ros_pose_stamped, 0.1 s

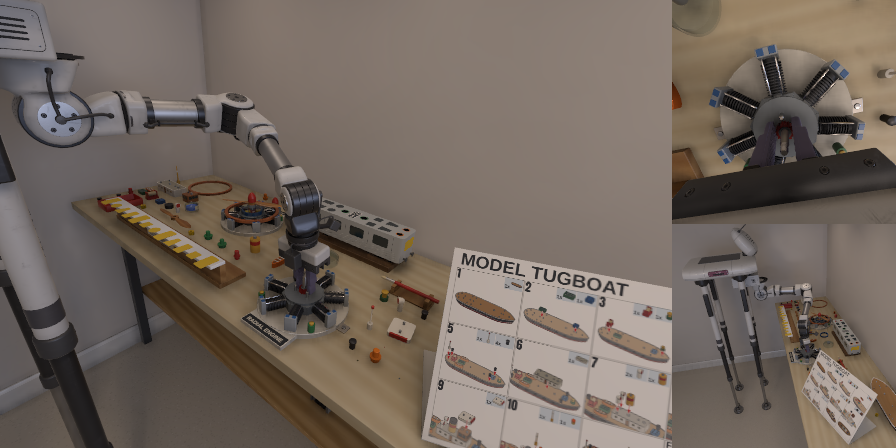R 521 -404 55, 13 0 -99, 0 -100 0, 22. Base. Camera 40 -805 501, 75 52 -41, 60 -80 8
pose: {position: {x: 0.5206, y: -0.4036, z: 0.0548}, orientation: {x: 0.998, y: 0.001, z: 0.065, w: 0.002}}
gripper: {position: 0.0222}
base: {forward: 0.0000, left: 0.0000, turn_left: 0.000}

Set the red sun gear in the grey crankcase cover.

pose: {position: {x: 0.5206, y: -0.4036, z: 0.0546}, orientation: {x: 0.998, y: 0.000, z: 0.065, w: 0.002}}
gripper: {position: 0.0372}
base: {forward: 0.0001, left: 0.0001, turn_left: 0.000}
